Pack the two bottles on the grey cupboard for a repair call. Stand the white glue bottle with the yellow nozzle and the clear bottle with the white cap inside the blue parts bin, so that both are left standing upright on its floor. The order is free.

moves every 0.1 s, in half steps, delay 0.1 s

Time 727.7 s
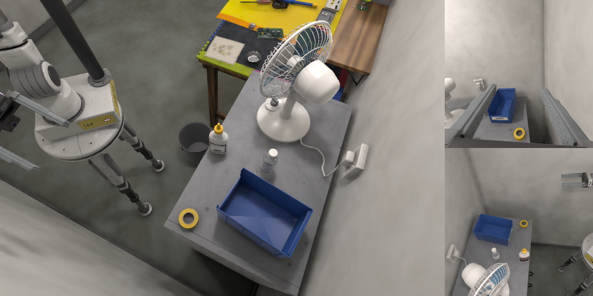C563 R427595298589514457455521413080e351558403

hold
R508510509500500503500
R524524522500498506500
R541542536501496510500
R553558549503494514500
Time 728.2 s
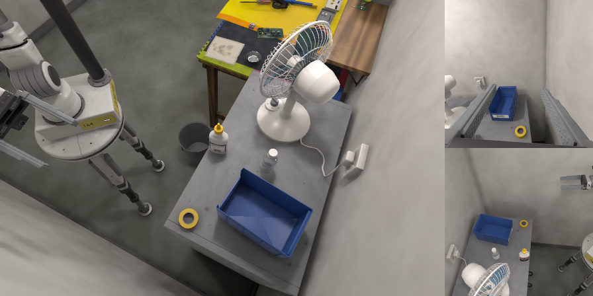C563 R430598301589516458456520412080e351558404

R561568557501492518500
R564572560501490524500
R563572559502488525500
R561572560504488527500
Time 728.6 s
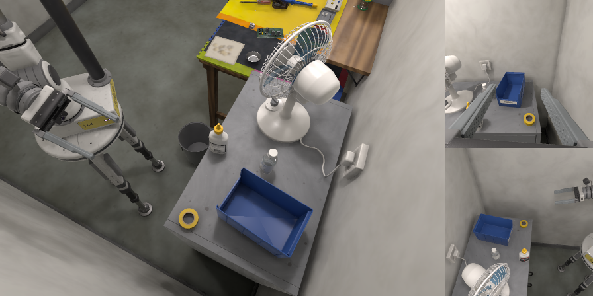C563 R443613313588530464459514410080e350558404

R563574562502488528500
R563572562502486531500
R561570560502486531500
R561572560504486530500
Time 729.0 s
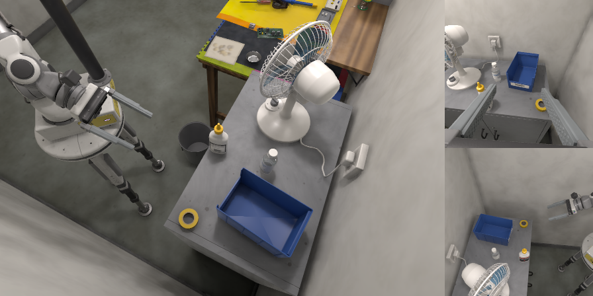C563 R456628326583548473465508407080e352557400

R559572560502488528500
R559572560502488528500
R549558550503490523500
R535540533501492516500
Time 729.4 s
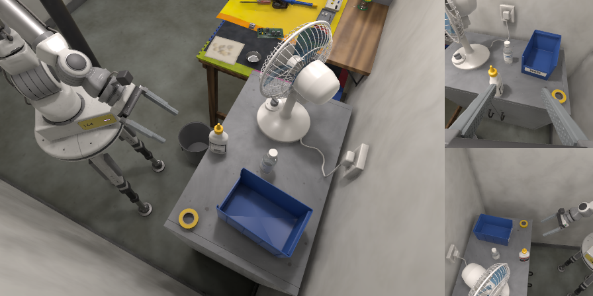C563 R469643338573565481472503404080e359555388

R522528523501496510500
R520524520503496509500
R520524520503496509500
R520522520500496508500
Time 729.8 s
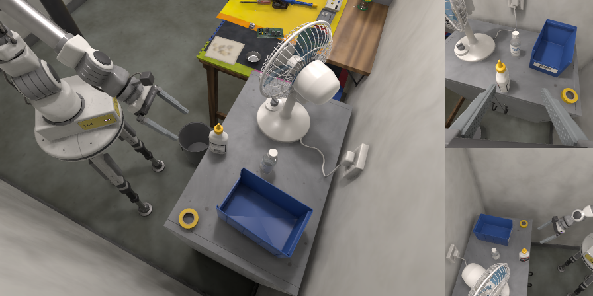C563 R475650344568571485476502403080e366555379

R520520520498498507500
R518518519500498506500
R520518517501498504500
R518520516501498504500
